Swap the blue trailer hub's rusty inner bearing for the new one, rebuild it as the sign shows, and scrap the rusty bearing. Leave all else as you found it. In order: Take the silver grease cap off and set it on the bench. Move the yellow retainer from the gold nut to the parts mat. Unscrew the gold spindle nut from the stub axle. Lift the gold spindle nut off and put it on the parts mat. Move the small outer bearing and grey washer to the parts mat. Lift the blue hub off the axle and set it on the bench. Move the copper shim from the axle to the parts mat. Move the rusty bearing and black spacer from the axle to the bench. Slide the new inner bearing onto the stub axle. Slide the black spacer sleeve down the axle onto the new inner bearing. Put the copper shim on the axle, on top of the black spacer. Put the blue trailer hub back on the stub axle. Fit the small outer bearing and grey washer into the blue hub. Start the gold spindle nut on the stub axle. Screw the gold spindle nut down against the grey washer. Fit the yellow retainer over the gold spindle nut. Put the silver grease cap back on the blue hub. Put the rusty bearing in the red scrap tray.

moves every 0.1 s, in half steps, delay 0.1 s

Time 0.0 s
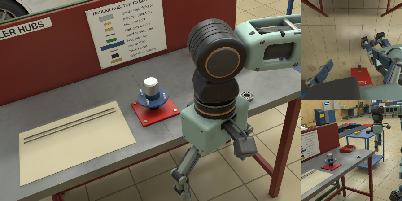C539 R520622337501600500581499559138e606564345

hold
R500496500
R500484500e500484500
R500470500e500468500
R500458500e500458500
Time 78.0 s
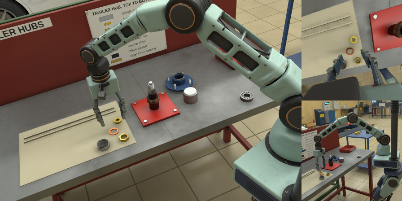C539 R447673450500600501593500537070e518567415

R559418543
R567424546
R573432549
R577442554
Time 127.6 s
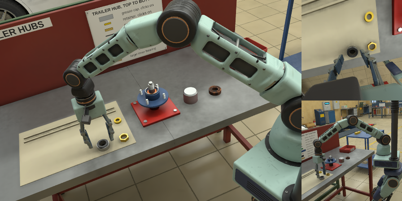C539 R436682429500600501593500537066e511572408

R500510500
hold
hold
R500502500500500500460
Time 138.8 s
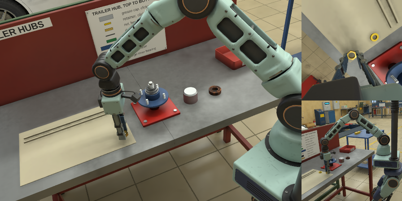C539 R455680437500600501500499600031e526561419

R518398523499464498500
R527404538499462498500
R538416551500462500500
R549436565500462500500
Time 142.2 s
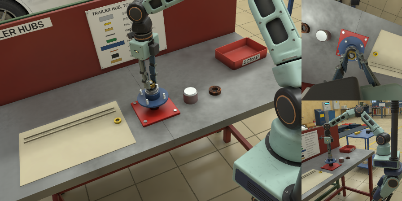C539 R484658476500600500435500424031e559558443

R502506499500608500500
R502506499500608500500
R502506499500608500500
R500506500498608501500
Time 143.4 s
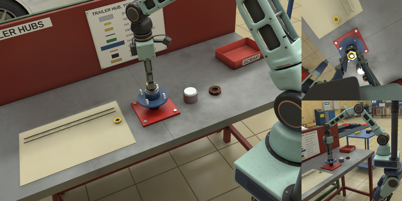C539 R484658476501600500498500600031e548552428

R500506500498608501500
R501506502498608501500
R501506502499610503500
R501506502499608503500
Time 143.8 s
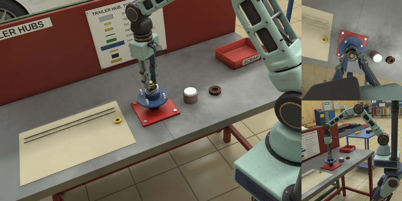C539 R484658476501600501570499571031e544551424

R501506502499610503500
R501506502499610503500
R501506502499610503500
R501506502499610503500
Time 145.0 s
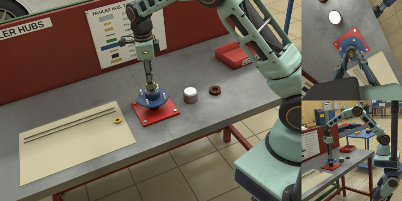C539 R484658476500600500493500400031e533552412

R500496500499600503500
R500494500499562503500
R500494500500522500500
hold
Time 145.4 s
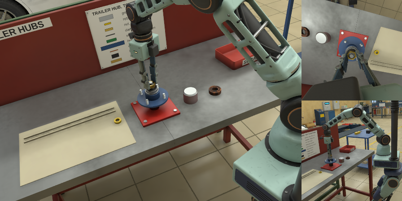C539 R484658476500600500433501426031e530553409

hold
R500494500500500500517
hold
hold
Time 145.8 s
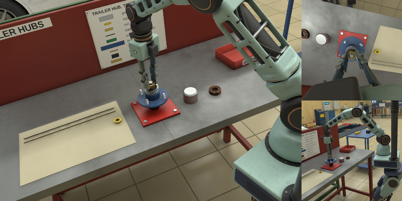C539 R484658476500600501431501427033e530553409

hold
R500502500500492500500
R502502499500452500500
R502502499500412500500
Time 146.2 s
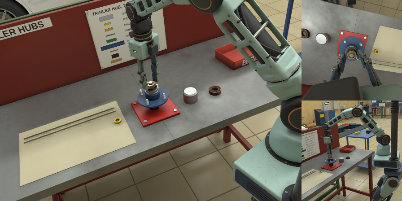C539 R484657476500600500433501426048e531553409

R500500500500394500500
R500500500500390500500
R500500500500388500500
R500502500500388500500
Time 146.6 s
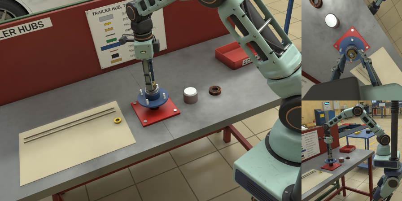C539 R484657476500600500500500400048e534552413

R500500500502388499500
R500500500502388499500
R500500500500388500500
R500500500500390500500
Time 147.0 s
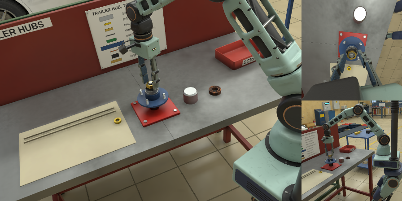C539 R484657476500600501575500433048e538551416

R500500500500390500500
R500502500500388500500
R500502500502388499500
R500500500502388499500
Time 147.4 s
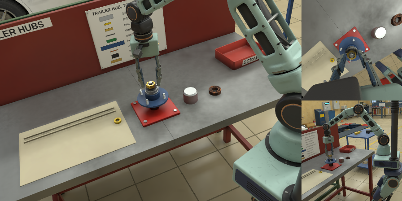C539 R484658476500600500599500510048e542551421

R500500500500390500500
R501502502499390498500
R500502500502388499500
R499500498502388499500
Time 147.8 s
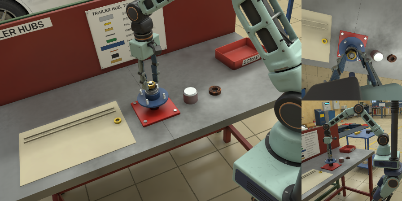C539 R484658476500600500559500581048e546551425

R502498499500388500500
R500500500500390500500
R500502500500390500500
R500502500502388499500
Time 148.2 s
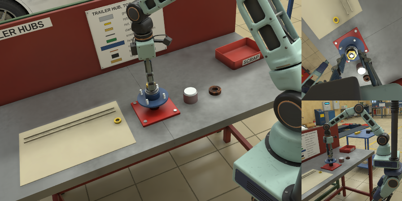C539 R484658476500600500479500598048e549552429

R501500502502388499500
R500500500500388500500
R500500500500390500500
R500500500500390500500
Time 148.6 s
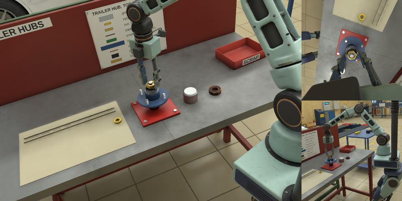C539 R484658476500600500413500549048e553553433

R499502498502388499500
R500502500502388499500
R502500499500390500500
R500500500500396500500e522516532
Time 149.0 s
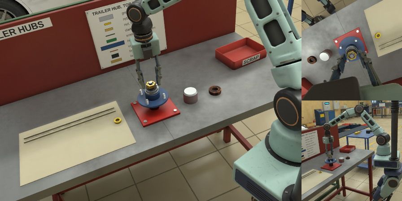C539 R484658476500600501405500469048e557555438

R500500500500436500500
R500502500500478500500
R500500500
hold
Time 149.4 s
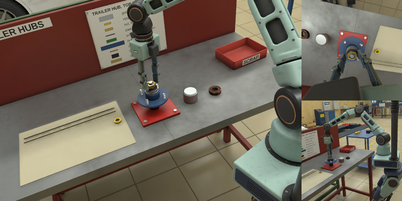C539 R484658476500600500432500427048e560558442

R500500500500502500460
R500500500500500500460
R500500500500500500460
R500500500500500500464
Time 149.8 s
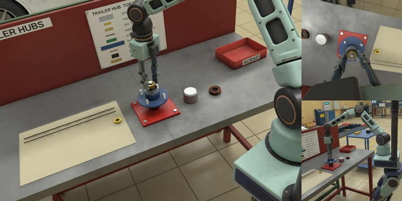C539 R484658476500600500432500427036e560558442

hold
hold
R501500502500508500500
R501500502500546500500
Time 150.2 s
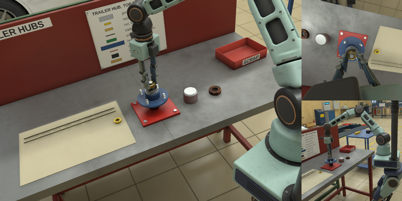C539 R484658475500600500432500427031e560558442

R501500502500588500500
R501500502500608500500
R501500502498614501500
R501500502498614501500
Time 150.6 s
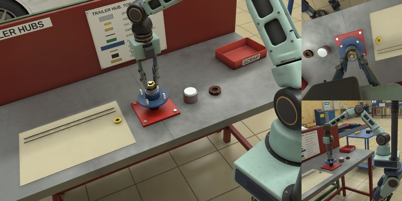C539 R484658475500600501404500472031e557555439

R501500502498612501500
R501500502498610501500
R501500502498610501500
R501500502498612501500
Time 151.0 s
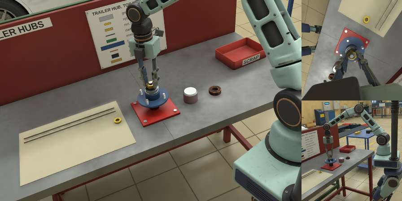C539 R484658475500600500416500554031e553553433

R501500502498612501500
R501500502498612501500
R501500502500610500500
R501500502500610500500
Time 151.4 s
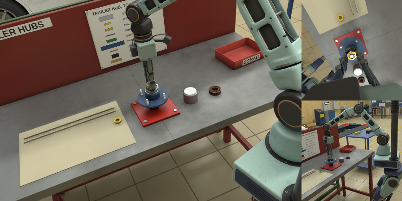C539 R484658476500600500484500599031e549552429

R501500502499612503500
R501500502499612503500
R500500500498612501500
R500500500498612501500
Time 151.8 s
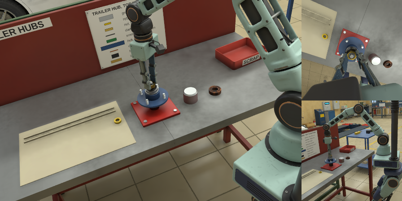C539 R484658476500600500562500579031e545551424

R500500500498612501500
R500500500498612501500
R500500500499610503500
R500500500499612503500
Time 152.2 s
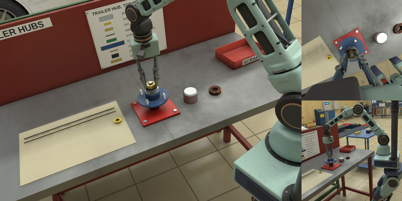C539 R484658476501600500600499506031e541551420

R500500500499610503500
R500500500501610502500
R500500500501610502500
R500500500499610503500
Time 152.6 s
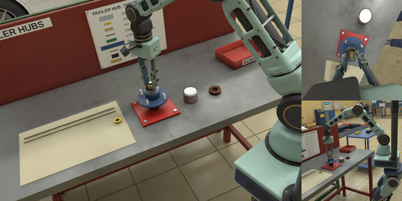C539 R484658476501600500571500430031e537551416

R500500500501612502500
R500500500501612502500
R500500500501612502500
R500500500501610502500
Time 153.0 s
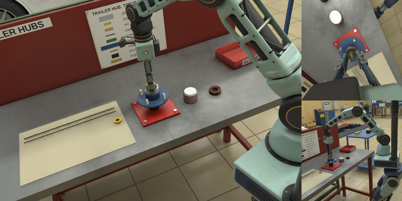C539 R484658476501600500495500400031e533552412

R500500500501602502500
R500500500501564502500
R500500500501524502500
hold
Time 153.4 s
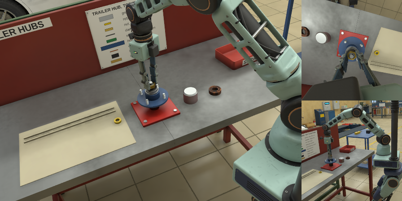C539 R484658476501600500433500426031e529554409

hold
R500500500501500502517
hold
hold
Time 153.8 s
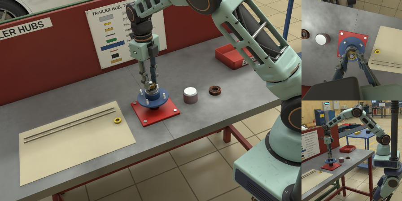C539 R484658476500600500431500427033e529554408

R500500500500498500500
R500500500500492500500
R500500500500454500500
R500500500500412500500
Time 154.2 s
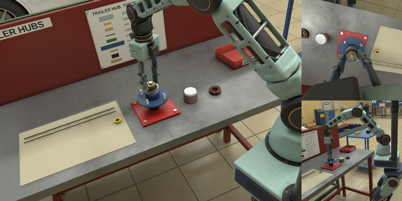C539 R484658476500600500433500426048e530553409

R501500502500392500500
R500500500502388499500
R500500500502388499500
R500500500500390500500
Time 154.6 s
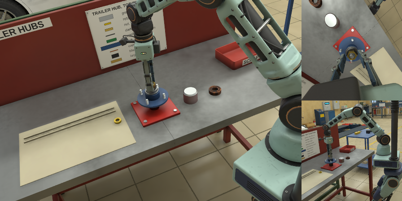C539 R484659476500600500501500400048e534552412

R499500503500390500500
R500500500500388500500
R499498498500388500500
R500498500502388499500
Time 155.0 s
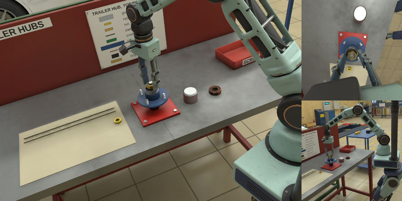C539 R484659476500600500574500433048e538551416

R501500502502390499500
R502502499500390500500
R500500500500388500500
R500500500502388499500
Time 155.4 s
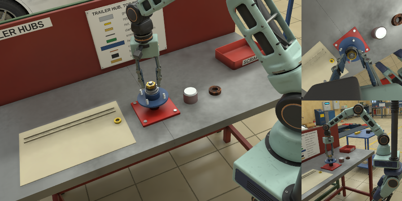C539 R484659476500600500599500510048e541551420

R500500500502390499500
R500500500499390498500
R501500502499388498500
R500500500500390500500
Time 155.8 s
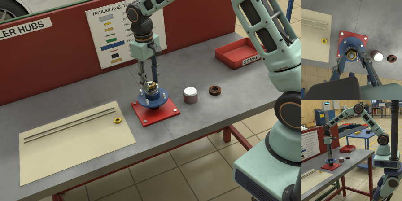C539 R484658476500600500558500581048e545551424

R500500500500390500500
R500500500502388499500
R500502500502388499500
R502500499500390500500e524508526
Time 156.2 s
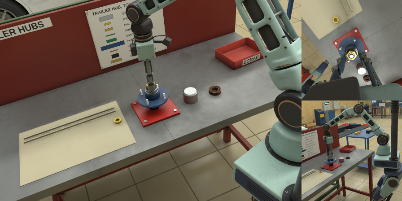C539 R484658476500600500478500598048e549552429

R500500500500390500500
R501500502500390500500
R500500500500388500500
R500500500500388500500
